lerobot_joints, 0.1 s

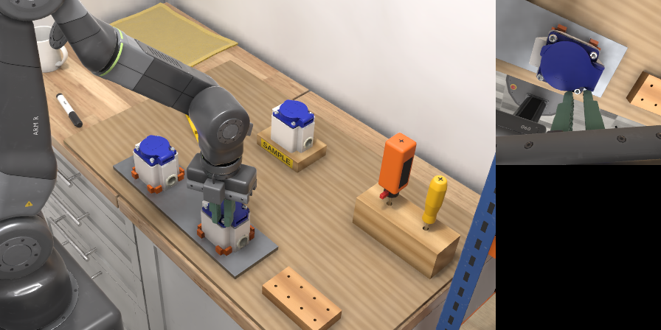R joints 13 21 110 0 48 -41, 386 -141 116, 0 0 -100, 48 -88 0, 13. Torso joints 486. Base. Camera -133 -793 991, 49 56 -67, 75 -66 1
{"j1.pos": 12.8, "j2.pos": 21.4, "j3.pos": 110.0, "j4.pos": 0.1, "j5.pos": 48.4, "j6.pos": -41.3, "grip.pos": 11, "t1.pos": 486.5, "forward.pos": 0.0, "left.pos": 0.0, "turn_left.pos": 0.0}

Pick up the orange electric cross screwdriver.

{"j1.pos": 13.2, "j2.pos": 19.2, "j3.pos": 106.3, "j4.pos": 0.1, "j5.pos": 54.3, "j6.pos": -43.8, "grip.pos": 48, "t1.pos": 486.5, "forward.pos": 0.0, "left.pos": -0.2, "turn_left.pos": 0.0}
